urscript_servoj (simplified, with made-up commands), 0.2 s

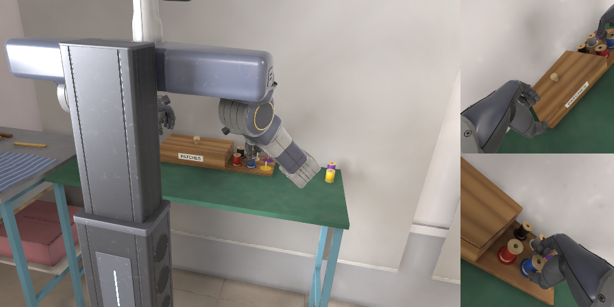R joints 32 48 -74 76 15 -58 44, 631 -140 49, 14 -2 -99, 99 2 14, 26, tips 15 25 124, 24 66 125, 5 66 125, -11 43 56, -22 42 51. L joints 6 31 1 99 13 -89 -17, 562 213 163, 11 0 -99, -97 24 -10, 45, tips 15 -16 125, 20 -77 125, 4 -76 125, -12 -77 121, -27 -79 109. Torso joints 598. Base. Camera -645 -347 631, 89 21 -40, 24 -97 4
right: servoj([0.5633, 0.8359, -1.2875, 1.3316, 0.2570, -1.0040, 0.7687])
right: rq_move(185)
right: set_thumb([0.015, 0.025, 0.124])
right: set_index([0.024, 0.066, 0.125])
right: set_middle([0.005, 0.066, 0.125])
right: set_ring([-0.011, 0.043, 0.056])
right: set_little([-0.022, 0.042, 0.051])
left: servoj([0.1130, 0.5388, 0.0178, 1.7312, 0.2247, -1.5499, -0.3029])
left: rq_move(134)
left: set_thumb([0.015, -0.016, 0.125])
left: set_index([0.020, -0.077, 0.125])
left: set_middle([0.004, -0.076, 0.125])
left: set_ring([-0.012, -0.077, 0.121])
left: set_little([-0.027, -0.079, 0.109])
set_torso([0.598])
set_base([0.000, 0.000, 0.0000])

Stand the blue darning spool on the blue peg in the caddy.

right: servoj([0.5638, 0.8350, -1.2883, 1.3325, 0.2570, -1.0048, 0.7692])
right: rq_move(223)
right: set_thumb([0.015, 0.027, 0.123])
right: set_index([0.024, 0.064, 0.125])
right: set_middle([0.005, 0.064, 0.125])
right: set_ring([-0.011, 0.044, 0.055])
left: rq_move(135)
left: set_index([0.020, -0.078, 0.125])
left: set_little([-0.028, -0.079, 0.109])
